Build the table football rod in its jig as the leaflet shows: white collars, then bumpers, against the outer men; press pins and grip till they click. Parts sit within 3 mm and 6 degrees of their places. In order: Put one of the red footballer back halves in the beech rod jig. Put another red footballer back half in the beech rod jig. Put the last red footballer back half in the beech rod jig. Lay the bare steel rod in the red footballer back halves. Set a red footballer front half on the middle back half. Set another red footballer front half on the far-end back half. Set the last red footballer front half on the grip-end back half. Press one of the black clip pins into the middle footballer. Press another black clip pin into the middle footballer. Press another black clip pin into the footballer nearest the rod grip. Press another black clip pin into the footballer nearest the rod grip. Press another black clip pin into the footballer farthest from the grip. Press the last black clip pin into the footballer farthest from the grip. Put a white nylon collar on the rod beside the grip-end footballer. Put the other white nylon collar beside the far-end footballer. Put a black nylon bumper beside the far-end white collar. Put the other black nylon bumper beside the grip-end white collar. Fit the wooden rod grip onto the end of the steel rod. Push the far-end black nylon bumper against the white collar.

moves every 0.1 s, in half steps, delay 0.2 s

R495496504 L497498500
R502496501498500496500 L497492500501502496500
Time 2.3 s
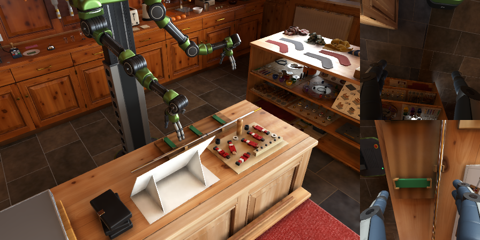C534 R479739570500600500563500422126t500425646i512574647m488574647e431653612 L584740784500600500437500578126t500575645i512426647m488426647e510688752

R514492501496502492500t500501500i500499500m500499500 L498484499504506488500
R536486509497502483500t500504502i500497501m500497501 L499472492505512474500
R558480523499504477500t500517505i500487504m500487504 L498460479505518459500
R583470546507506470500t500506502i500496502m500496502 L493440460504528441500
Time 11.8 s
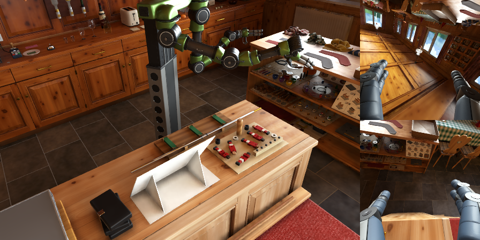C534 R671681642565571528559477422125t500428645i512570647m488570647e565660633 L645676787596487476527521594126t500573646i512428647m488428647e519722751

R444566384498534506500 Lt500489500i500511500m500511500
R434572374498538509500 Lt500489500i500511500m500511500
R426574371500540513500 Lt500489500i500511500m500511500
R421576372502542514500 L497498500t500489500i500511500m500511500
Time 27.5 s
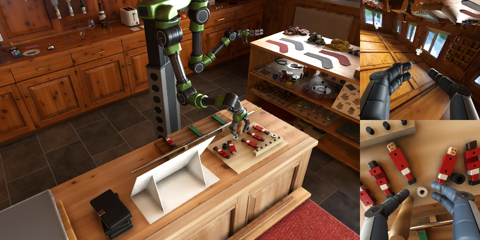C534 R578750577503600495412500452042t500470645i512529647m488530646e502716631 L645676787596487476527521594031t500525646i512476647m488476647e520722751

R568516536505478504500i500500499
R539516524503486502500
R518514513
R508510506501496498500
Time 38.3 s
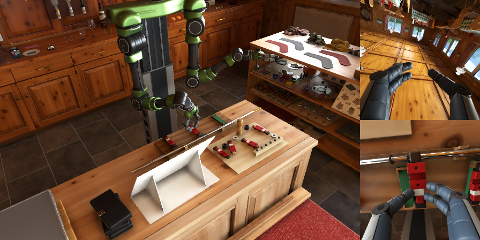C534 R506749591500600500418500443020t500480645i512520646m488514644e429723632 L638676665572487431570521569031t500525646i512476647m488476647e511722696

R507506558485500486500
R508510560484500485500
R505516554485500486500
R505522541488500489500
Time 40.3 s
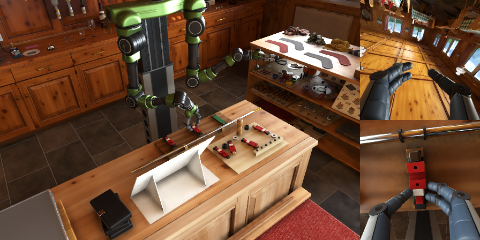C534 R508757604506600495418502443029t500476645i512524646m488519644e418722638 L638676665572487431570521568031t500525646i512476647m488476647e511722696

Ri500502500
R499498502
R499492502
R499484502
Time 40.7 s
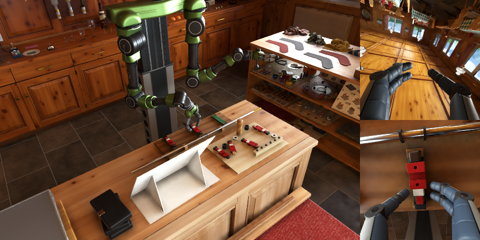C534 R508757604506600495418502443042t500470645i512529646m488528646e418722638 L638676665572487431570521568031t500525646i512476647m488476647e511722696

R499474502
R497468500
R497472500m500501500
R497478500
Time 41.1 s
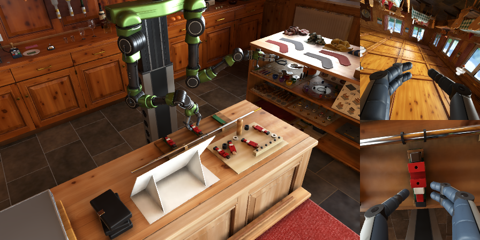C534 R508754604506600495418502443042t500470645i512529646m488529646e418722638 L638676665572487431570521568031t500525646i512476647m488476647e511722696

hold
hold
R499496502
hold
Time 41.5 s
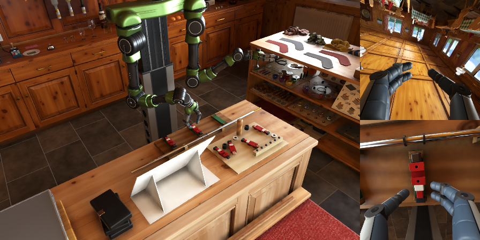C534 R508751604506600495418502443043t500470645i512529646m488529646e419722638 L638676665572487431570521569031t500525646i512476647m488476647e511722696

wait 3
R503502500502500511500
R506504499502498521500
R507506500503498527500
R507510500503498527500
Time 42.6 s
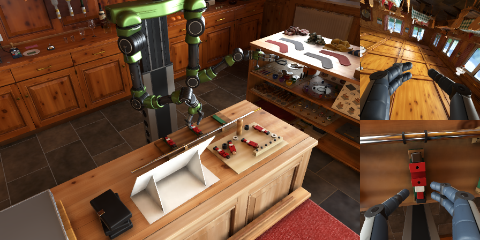C534 R510752604491600496419491442043t500470645i512529646m488529646e427723633 L638676665572487431570521569031t500525646i512476647m488476647e511722696

R497512500
R497508500t500504500i500496500m500496500
R499504502500500500500t500511500i500488500m500488500
Rt500511500
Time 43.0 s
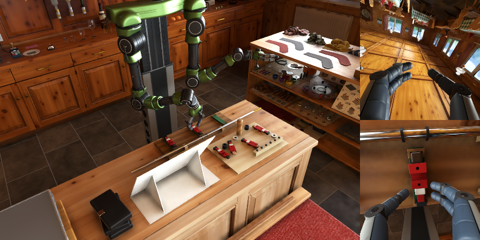C534 R509755604490599497419490442043t500470645i512529646m488529646e427723633 L638676665572487431570521569031t500525646i512476647m488476647e511722696

Rt500511500i500489500m500489500
Rt500501499i500499499m500500499
Rt500503498i500496498m500500499
Rt500506497i500493497m500498498
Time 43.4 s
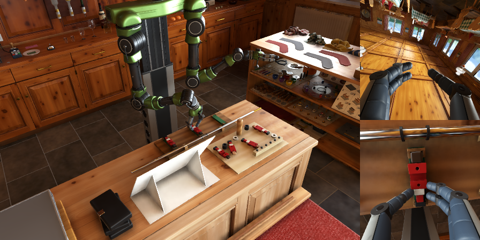C534 R510756604489599497419489442023t500480646i512521647m488518646e427723633 L638676665572487431570521569031t500525646i512476647m488476647e511722696

hold
Rt500508498i500491498m500495499
hold
Ri500490497
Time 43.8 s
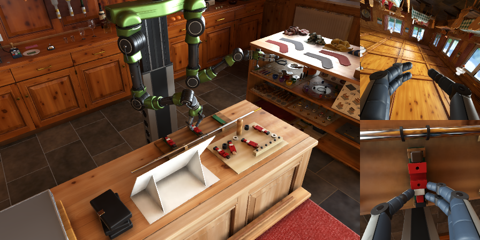C534 R510756604490599497419490442021t500481644i512522647m488517645e427723633 L638676665572487431570521569031t500525646i512476647m488476647e511722696

Rt500507498i500489497m500496499
Rt500505499i500491498m500498500
R497494500
R497482500
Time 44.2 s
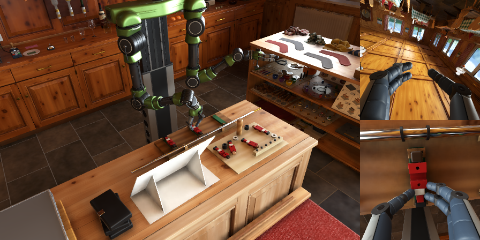C534 R510756604490599497419490442020t500481645i512521647m488516645e427723633 L638676665572487431570521569031t500525646i512476647m488476647e511722696

R496466492501500498500t500506498
R493450475502502494500
R488448456504502488500
R484460441505502484500
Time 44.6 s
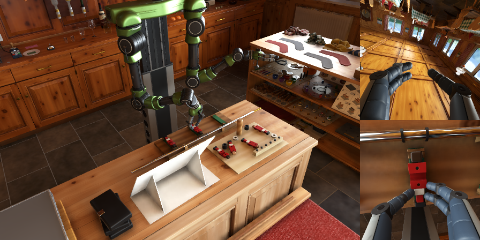C534 R510754603490599497419490442021t500481645i512521647m488516646e428723633 L638676665572487431570521569031t500525646i512476647m488476647e511722696

R484480444505502484500
R488498459
R492506477
R496510489500500497500
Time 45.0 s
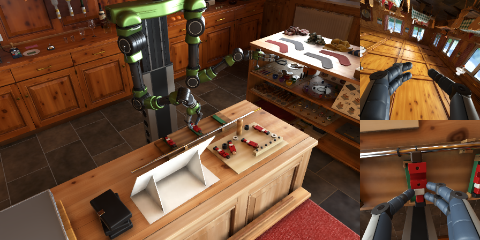C534 R508747596497600499418497443020t500481645i512521647m488516646e429723632 L638676665571487431570521568031t500525646i512476647m488476647e511722696

hold
R498504499
hold
hold
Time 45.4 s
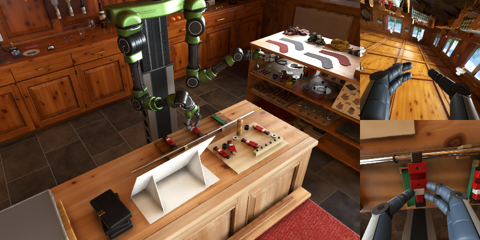C534 R507748592500600500418500443020t500481645i512521647m488516646e429723632 L638676665572487431570521568031t500525646i512476647m488476647e511722696

hold
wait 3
R500500517497500498500
R503502537494498498500
R505506551490498497500
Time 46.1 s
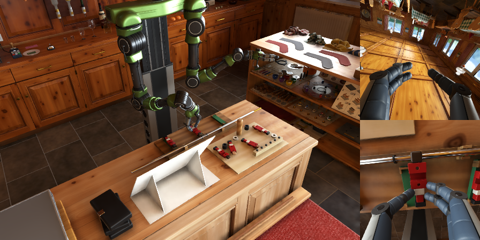C534 R508749592500600500418500443020t500481645i512521647m488516646e429723632 L638676665572487431570521568031t500525646i512476647m488476647e511722696

R506508556490496497500
R504514548490498497500
R503518540491498498500
R502520524
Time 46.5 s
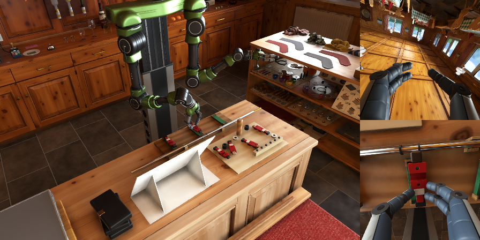C534 R509750600501600495419498442020t500481645i512521647m488516646e425723634 L638676665572487431570521569031t500525646i512476647m488476647e511722696

R499522514
R497520508
R495516506
R495512504504500501500
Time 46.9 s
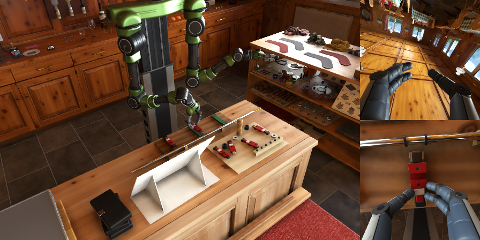C534 R509753604502600492419496441020t500481645i512521647m488516646e421722636 L638676665572487431570521569031t500525646i512476647m488476647e511722696

R497508500508500503500
R498506499511500506500
R501506498510500507500t500504499i500494498m500498499
R500504500508500506500t500501500i500498500m500499500
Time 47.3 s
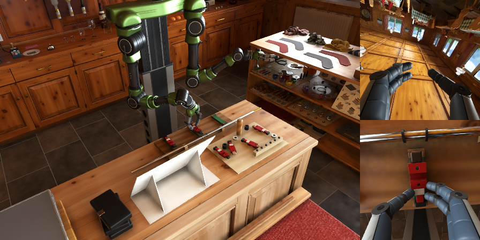C534 R509755604501600494419497441020t500481645i512521647m488516646e421722636 L638676665572487431570521568031t500525646i512476647m488476647e511722696

Rt500499500i500501500m500501500
Rt500498500i500502500m500503500
Rt500497500i500503500m500504500
Rt500496500i500504500m500505500
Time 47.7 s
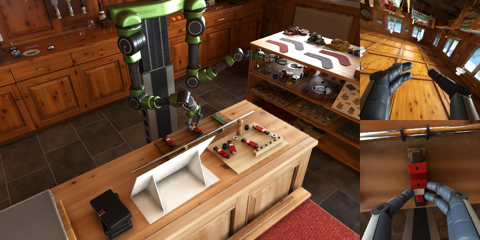C534 R509756604498600498419497441023t500480645i512522647m488516646e423722635 L638676665572487431570521568031t500525646i512476647m488476647e511722696

Rt500491500i500507500m500510501
Rm500509501
Ri500503499
Rm500504500
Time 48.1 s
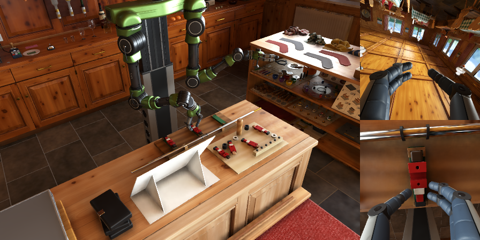C534 R509756604497600498419497441036t500473645i512528647m488524646e423722635 L638676665572487431570521569031t500525646i512476647m488476647e511722696

R497498500
R497490500
R497482500
R499472502
R499468502
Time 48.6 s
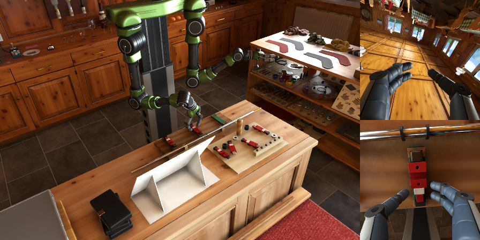C534 R509756604497600498419497441042t500470645i512529647m488529646e423722635 L638676665572487431570521569031t500525646i512476647m488476647e511722696

R499472502
R497480500
R497488500
hold
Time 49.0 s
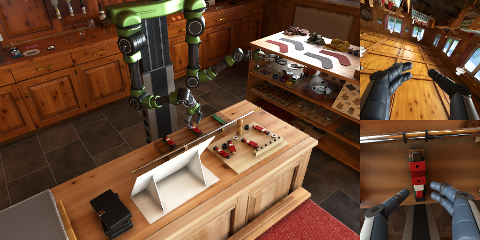C534 R509751604497600498419497441043t500470645i512529647m488529646e425723634 L638676665572487431570521569031t500525646i512476647m488476647e511722696

R499496502
hold
hold
hold
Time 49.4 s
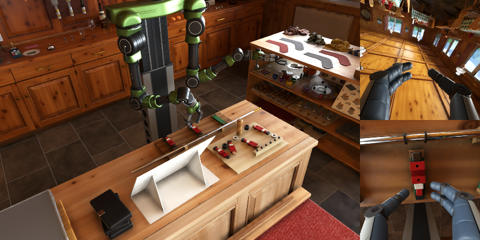C534 R509750604497600498419497441043t500470645i512529647m488529646e425723634 L638676665572487431570521569031t500525646i512476647m488476647e511722696

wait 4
R496500502
hold
hold
R497498500
hold
hold
R502494494495494496500
R508490486489488494500t500495500i500505500m500505500
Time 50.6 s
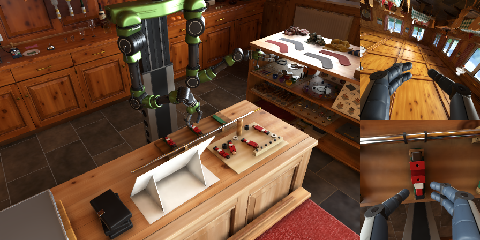C534 R509750604497600498419497441043t500470645i512529647m488529646e425723634 L638676665572487431570521569031t500525646i512476647m488476647e511722696

R516488475477476488500t500487500i500513500m500513500
R526488465466464482500t500479500i500521500m500521500
R535486456453448475500t500475500i500525500m500525500
R542480449443438473500t500473500i500527500m500527500
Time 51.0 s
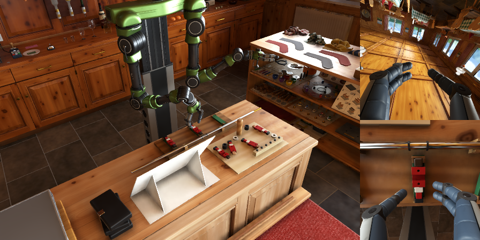C534 R511749601502600491424496435058t500462645i512537647m488537647e425723634 L638676665572487431570521569031t500525646i512476647m488476647e511722696

R548472451437430471500t500479500i500522500m500522500
R553466452434428471500i500513499
R558460456432426474500
R563456459431424476500
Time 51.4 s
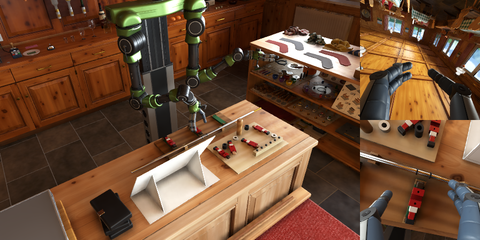C534 R518745592524591466448482416120t500431646i512568647m488568647e425723634 L638676665572487431570521569031t500525646i512476647m488476647e511722696

R567452463429424478500
R569452467428424479500
R571454471427424484500
R573456475428424486500
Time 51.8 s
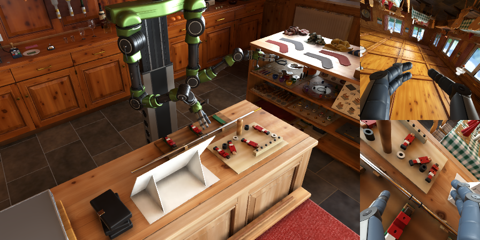C534 R530738585553569451480454414125t500429646i512570646m488571647e425723634 L638676665572487431570521569031t500525646i512476647m488476647e511722696

R575460479427424491500
R575466483428424494500
R573472489428424496500
R570478492428424499500
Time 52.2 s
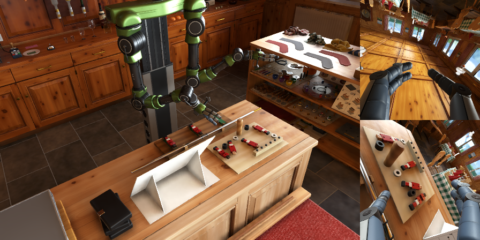C534 R543731581578545456509423437125t500429646i512570646m488571647e428723632 L638676665572487431570521569031t500525646i512476647m488476647e511722696

R564486495428424504500
R558494498428424506500
R550504500428424509500
R542512501429424512500
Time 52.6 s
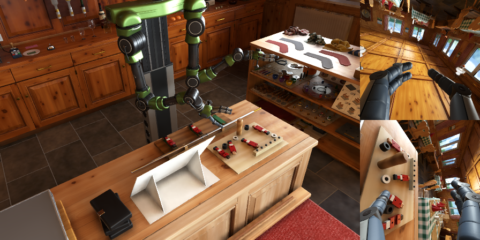C534 R554727580592531477527406480125t500429646i512570646m488571647e435722628 L638676665572487431570521569031t500525646i512476647m488476647e511722696

R533520499429424515500
R526524499431424519500
R516532495431424523500
R508538493432424524500
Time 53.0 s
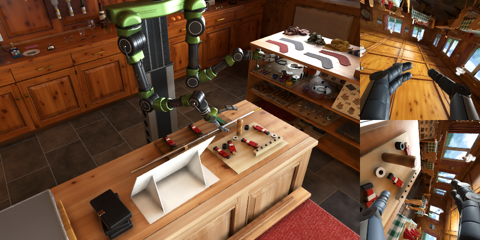C534 R562730580594534505531410530125t500429646i512570646m488571647e442721624 L638676665572487431570521569031t500525646i512476647m488476647e511722696

R500542487433424527500
R491544481433424530500
R483546473433424533500
R476546465437424535500
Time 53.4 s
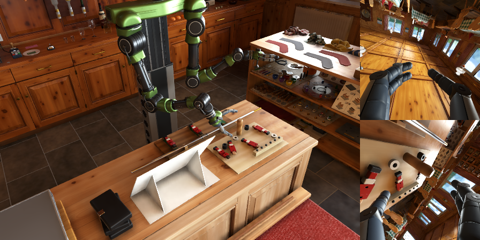C534 R563736579581552527520433571125t500429646i512570646m488571647e449719620 L638676665572487431570521569031t500525646i512476647m488476647e511722696

R471544456437426538500
R465542447437426541500
R462536437437426541500
R460532430441426543500
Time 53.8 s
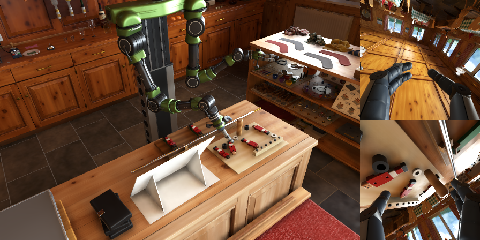C534 R560744574555577533494464593125t500429646i512570646m488571647e455717616 L638676665572487431570521569031t500525646i512476647m488476647e511722696

R459526425442430544500
R462520424446436542500
R465516429454444538500
R472510440462454534500
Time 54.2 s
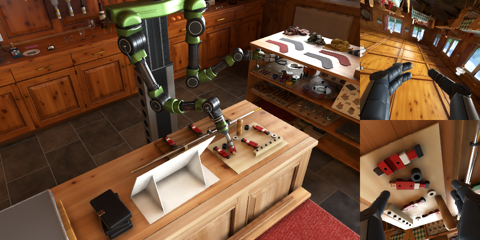C534 R553750562523595520461490592125t500429646i512570646m488571647e461714612 L638676665572487431570521569031t500525646i512476647m488476647e511722696

R478512456472466524500
R486512472482478514500
R490512483490488507500
R494508491494494505500
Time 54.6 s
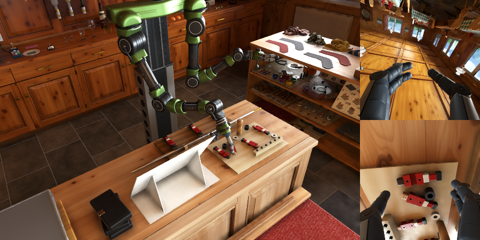C534 R548753552503600504440499580125t500429646i512570646m488571647e464712610 L638676665572487431570521569031t500525646i512476647m488476647e511722696

R495504496
hold
R497500500
hold
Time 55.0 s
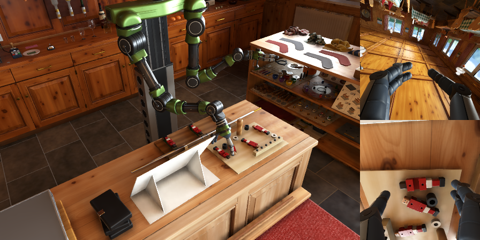C534 R548754550500600500437500578125t500429646i512570646m488571647e464712610 L638676665572487431570521569031t500525646i512476647m488476647e511722696

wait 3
R493512502
R489524504
R488532506
R490530503
R494526501500502500500
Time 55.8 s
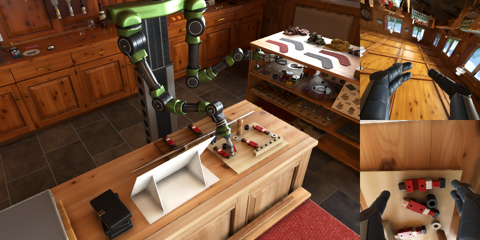C534 R547756551500600500437500578125t500429646i512570646m488571647e463713610 L638676665572487431570521568031t500525646i512476647m488476647e511722696

R497522500
R497516500
R499510502t500504500i500495500m500496500
Rt500505500
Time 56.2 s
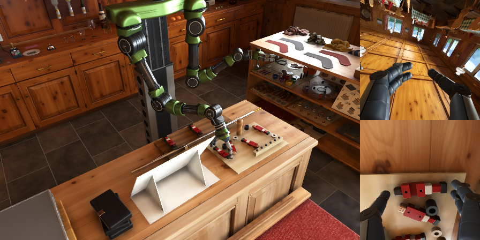C534 R546761551500600500438500578125t500429646i512570646m488571647e462713611 L638676665572487431570521569031t500525646i512476647m488476647e511722696

Ri500495500m500496500
Rt500504500i500496500m500496500
Rt500504500m500496500
Rt500501500i500499500m500501499
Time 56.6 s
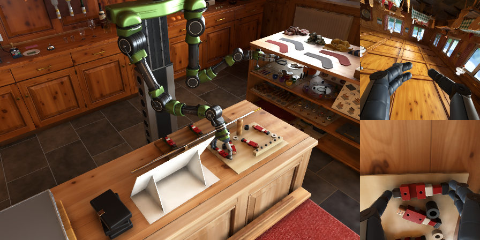C534 R546762551500600500438500578116t500433646i512565647m488567647e462713611 L638676665572487431570521568031t500525646i512476647m488476647e511722696

Rt500505501i500496501m500498500
R497498500t500509502i500492502m500494502
Rt500512502i500489502m500491502
hold
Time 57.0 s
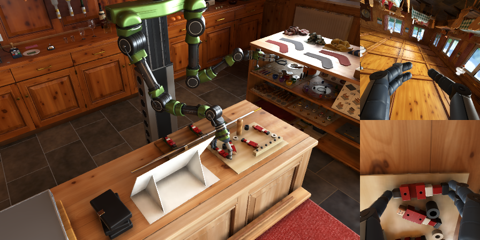C534 R546762551500600500438500578114t500434645i512565646m488565646e462713611 L638676665572487431570521569031t500525646i512476647m488476647e511722696

Rt500513502i500488502m500491502
Rt500512502
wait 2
R498486503
R498474509
R502458531500500497500
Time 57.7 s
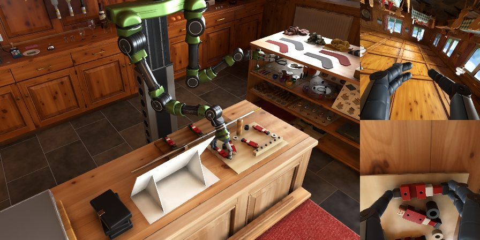C534 R546762551500600500438500578111t500436646i512564646m488564647e462713611 L638676665572487431570521569031t500525646i512476647m488476647e511722696

R506450559499500494500
R510442594498502493500
R514440622499502494500
R514446642501504496500
